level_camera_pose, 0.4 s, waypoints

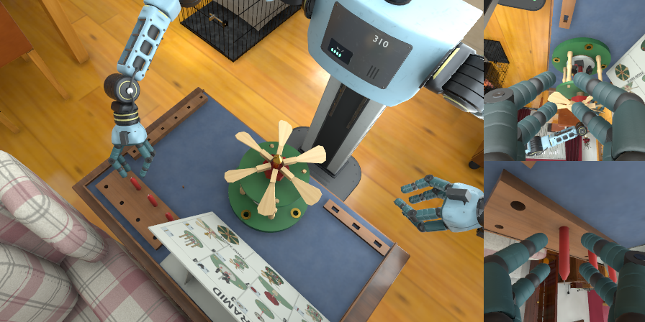R -271 806 361, 3 77 -64, 100 0 4, 32, tips 19 -24 131, 19 24 131, -19 24 131, -19 -24 131. L 356 618 212, -49 78 38, -56 5 -83, 17, tips 18 16 131, 19 -16 131, -19 -15 131, -19 16 131. Base. Camera 884, 2 90 44, 100 -3 0
R432701340503577436600500504032t500500500i500500500m500500500r500500500 L589655303451578538444505417017t500500500i500500500m500500500r500500500 B500500500

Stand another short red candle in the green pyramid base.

R432706336503577436600500504018t500509500i500493500m500491500r500507500 L589655303451578538444505417016
